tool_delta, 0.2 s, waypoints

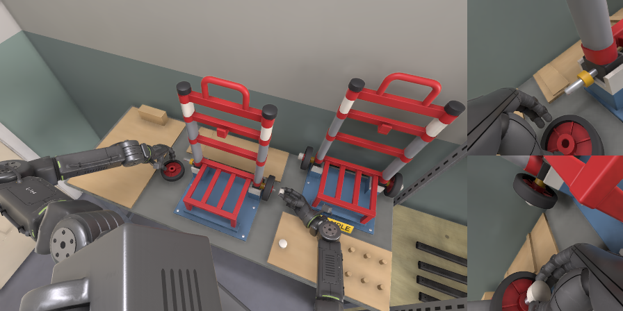R 176 815 393, -89 -12 44, 30 58 76, 20, tips 12 21 104, 20 55 105, 5 54 105, -9 36 47, -18 35 42. L -254 818 525, 13 99 -5, -37 0 -93, 39, tips 12 -14 104, 20 -65 106, 5 -65 105, -8 -33 55, -18 -33 50. Base. Camera 890, 0 83 56, 100 0 0

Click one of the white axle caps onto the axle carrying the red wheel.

R499500507500500500485t501513497i499494498m500494498r500500500l500500500 L500500500500500500501t500500500i500501500r500499499l500500500 B500500500
